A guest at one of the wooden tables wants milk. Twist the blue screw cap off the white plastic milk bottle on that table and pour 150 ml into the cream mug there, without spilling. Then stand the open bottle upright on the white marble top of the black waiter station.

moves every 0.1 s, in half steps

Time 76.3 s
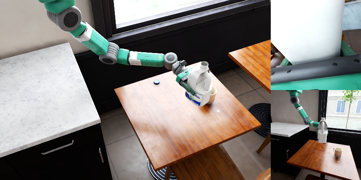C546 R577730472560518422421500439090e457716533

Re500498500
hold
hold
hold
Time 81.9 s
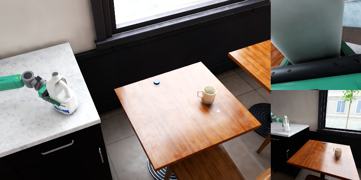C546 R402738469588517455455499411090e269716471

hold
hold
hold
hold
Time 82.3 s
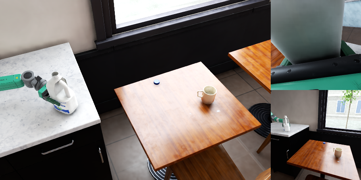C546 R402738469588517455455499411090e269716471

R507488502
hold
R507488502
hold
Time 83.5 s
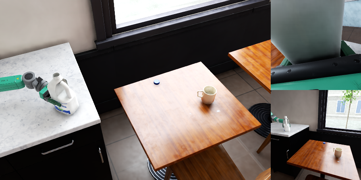C546 R403740470588517456456500410090e270716471

R501508502
R501494502
hold
hold
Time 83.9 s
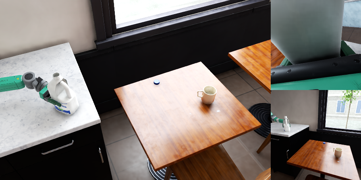C546 R403740470588517456456500410090e270716471

hold
hold
hold
R501492502499500498500
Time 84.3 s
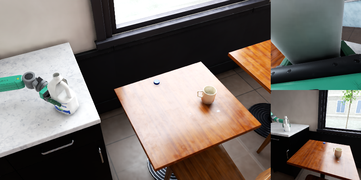C546 R403740470588517456455500410090e270716471

hold
hold
hold
hold
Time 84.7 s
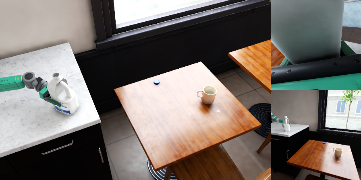C546 R403740470588517456455500410090e270716471

hold
hold
hold
R503494500502500499520
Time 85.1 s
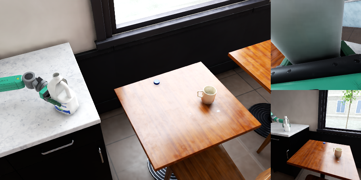C546 R403740470588517456455500410091e270716471

R503500500503502500500
hold
R496508498501500502500
R491500502
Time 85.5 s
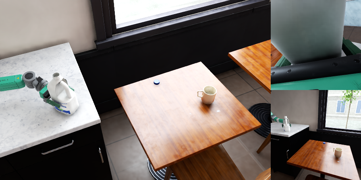C546 R403739470588518456455501411110e270716471

R483498508
R468496517
R454492522
R444490529
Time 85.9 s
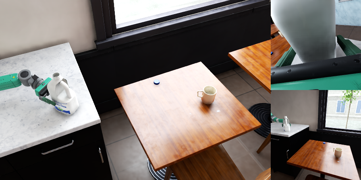C546 R396738473588518456455501411110e265718470

R441486531
R441480531
R443474527
R447464527
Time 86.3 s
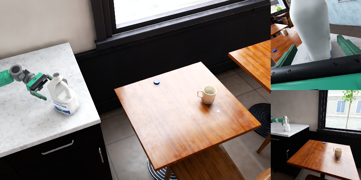C546 R384734480588518456455501411110e256722466

R453458525
R466464518e479504498
R477474509
R488486504
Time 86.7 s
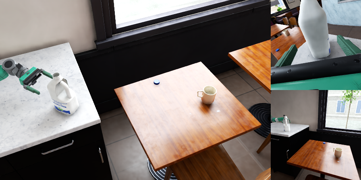C546 R377727483588518456455501411110e252723465

R496494501
hold
hold
hold
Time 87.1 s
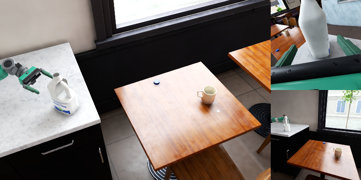C546 R377727483588518456455501411110e251723465

hold
hold
R497502500
hold
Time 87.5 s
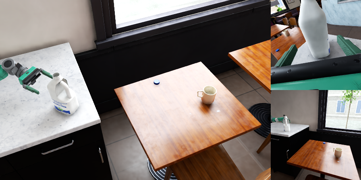C546 R377727483588518456455501411110e251723464

R497502500
hold
hold
hold
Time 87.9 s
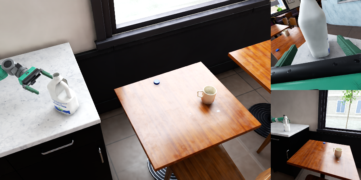C546 R377727483588518456455501411110e251724464

hold
hold
hold
hold
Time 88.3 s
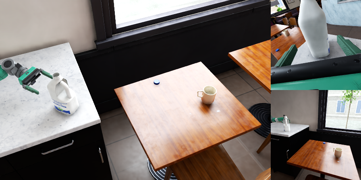C546 R377727483588518456455501411110e251724464

hold
hold
hold
hold
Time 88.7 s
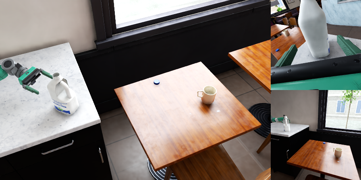C546 R377727483588518456455501411110e251724464

hold
hold
hold
hold
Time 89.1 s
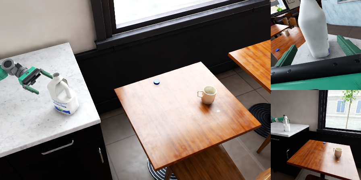C546 R377727483588518456455501411110e251724464

done
